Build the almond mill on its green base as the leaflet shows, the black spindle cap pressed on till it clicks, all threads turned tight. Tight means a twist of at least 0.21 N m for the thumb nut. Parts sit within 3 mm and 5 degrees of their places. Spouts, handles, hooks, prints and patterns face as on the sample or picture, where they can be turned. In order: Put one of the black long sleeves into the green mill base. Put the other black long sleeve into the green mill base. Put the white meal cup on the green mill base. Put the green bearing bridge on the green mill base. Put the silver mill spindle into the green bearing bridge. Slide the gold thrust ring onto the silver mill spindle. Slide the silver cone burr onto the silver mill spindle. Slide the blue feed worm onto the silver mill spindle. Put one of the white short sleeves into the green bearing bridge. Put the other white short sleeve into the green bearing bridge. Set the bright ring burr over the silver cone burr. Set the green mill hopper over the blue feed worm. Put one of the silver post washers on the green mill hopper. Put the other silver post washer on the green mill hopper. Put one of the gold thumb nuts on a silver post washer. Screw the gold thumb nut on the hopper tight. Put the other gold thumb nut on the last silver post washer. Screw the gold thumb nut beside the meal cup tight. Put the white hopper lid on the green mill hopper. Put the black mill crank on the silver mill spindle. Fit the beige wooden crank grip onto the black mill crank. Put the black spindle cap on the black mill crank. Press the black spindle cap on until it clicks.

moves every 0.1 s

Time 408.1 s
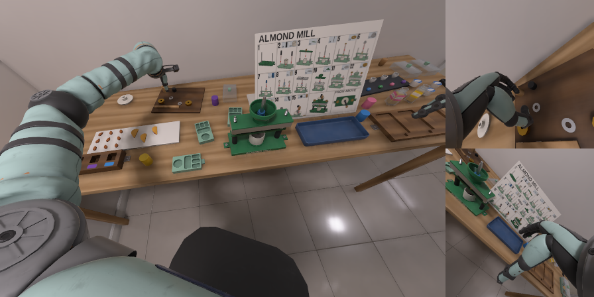C557 R598556291500600500489500599081t513490603i520588604m505589605e629519200 L433600401500600500534500406018t514482590i514439591m505463563e409552311 E517546

R498498500
hold
hold
hold
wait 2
L499509498
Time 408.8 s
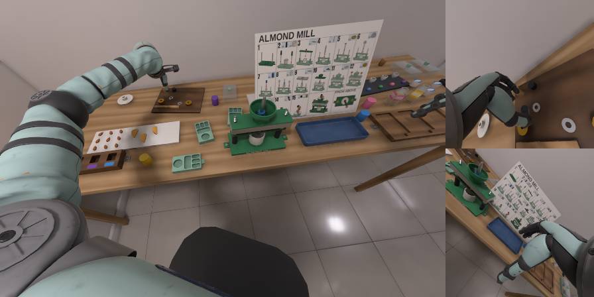C557 R598556292500600500489500599081t513490603i520588604m505589605e629519200 L433601402500600500534500406018t514482590i514439591m505463563e409552311 E517546

L499519498e504507503
R500499499 L499524498500500501500
L499523499
L499517499
L500510498
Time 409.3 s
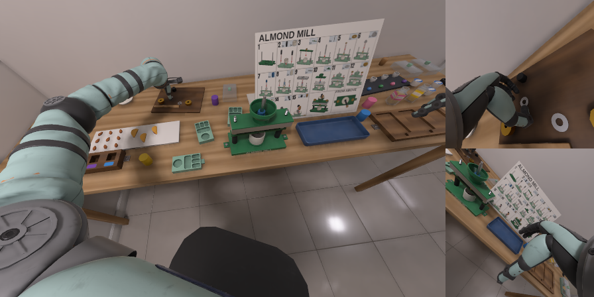C557 R598556291500600500489500599081t513490603i520588604m505589605e629519200 L433613401499600500534500406018t514482590i514439591m505463563e410556311 E517546

L500506498
L500504499
L500502499
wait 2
Lt501497500i500502501
Lt501495500i500504501
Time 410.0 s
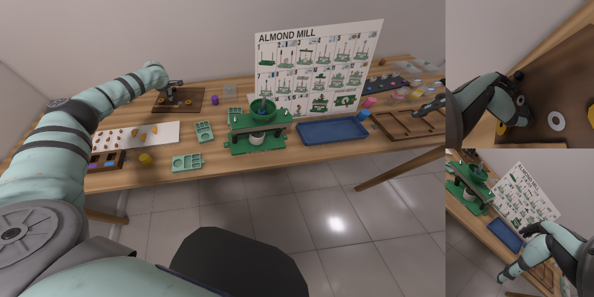C557 R598556291500600500489500599081t513490603i520588604m505589605e629519200 L433615401499600500534500406018t514482590i514439591m505463563e411557311 E517546

hold
Li500505500
Li501505500
Lt500499500i501505500
Lt500499500i501505500
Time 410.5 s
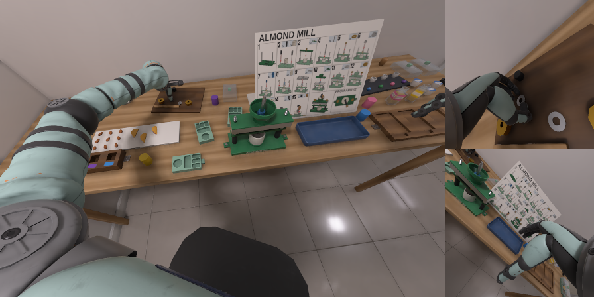C557 R598556291500600500489500599081t513490603i520588604m505589605e629519200 L433615401499600500534501406011t515477590i515444591m505463563e411557311 E517546

Lt500498500i500505500
Lt500497500i500505500
Lt500497500i500505500
Lt500501500i500501500
Lt500499498i500503498m500500499
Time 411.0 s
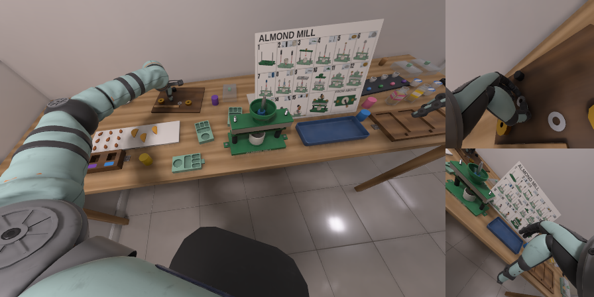C557 R598556291500600500489500599081t513490603i520588604m505589605e629519200 L433615401499600500534501406007t514475591i515448592m505463563e411557311 E517546

Lt500497498i501504498m500500497
hold
Lt501495499i501505499m500500497
L500500499m500500497
hold
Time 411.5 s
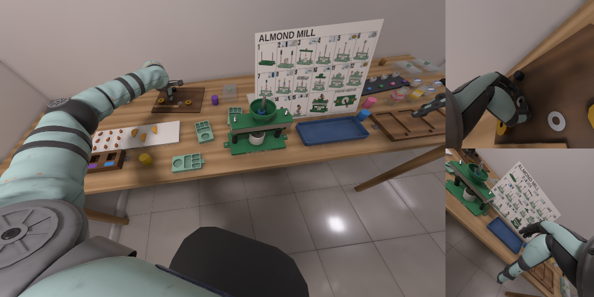C557 R598556291500600500489500599081t513490603i520588604m505589605e629519200 L433615401499600500534501406007t515476591i515448591m505463559e411557311 E517546

L500500499t500495498m500500497
hold
hold
L500495499m500500498
L500492499
L500489499
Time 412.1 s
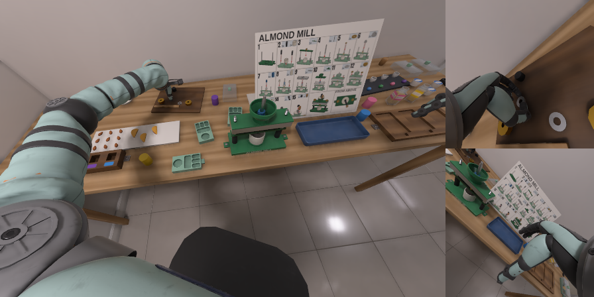C557 R598556291500600500489500599081t513490603i520588604m505589605e629519200 L433613401499600500534500406007t514475591i515448592m505463555e410557311 E517546

L499485498t501495498m500499498
L499476498
L500467499
L500457499
L500450499
